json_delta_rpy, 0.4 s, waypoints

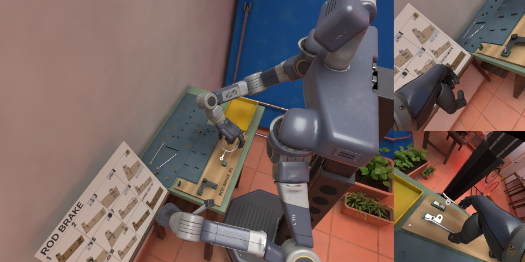R 297 -31 66, 0 0 -100, -100 6 0, 77, tips 15 4 124, 23 95 125, 6 96 125, -10 42 56, -22 42 51. L 362 399 65, 0 0 -100, -91 42 0, 8, tips 18 -30 106, 18 -64 108, 6 -43 74, -10 -40 66, -22 -39 60. Base. Camera 138 705 1005, 26 -59 -76, -92 -39 0

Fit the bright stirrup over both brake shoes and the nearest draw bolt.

{"right": {"position": {"x": -8.8, "y": 4.0, "z": -2.3}, "rotation": {"roll": 0.2, "pitch": 0.4, "yaw": 2.7}, "grip": 0.65, "thumb": {"thumb_x": 0.9, "thumb_y": 22.4, "thumb_z": -1.3}, "index": {"index_x": -0.9, "index_y": -11.1, "index_z": 0.9}, "middle": {"middle_x": -0.1, "middle_y": -12.0, "middle_z": -1.0}, "ring": {"ring_x": 0.2, "ring_y": -0.1, "ring_z": 0.0}, "little": {"little_x": 0.4, "little_y": 0.0, "little_z": -0.1}}, "left": {"position": {"x": 0.1, "y": -0.1, "z": 0.2}, "thumb": {"thumb_x": 0.6, "thumb_y": 0.4, "thumb_z": 0.0}, "index": {"index_x": 0.6, "index_y": 0.6, "index_z": 0.1}, "middle": {"middle_x": -0.3, "middle_y": -0.3, "middle_z": -0.1}, "ring": {"ring_x": 0.0, "ring_y": -0.1, "ring_z": -0.7}, "little": {"little_x": 0.4, "little_y": -0.1, "little_z": -0.5}}, "base": {"forward": -0.1, "left": 0.1, "turn_left": 0.0}}
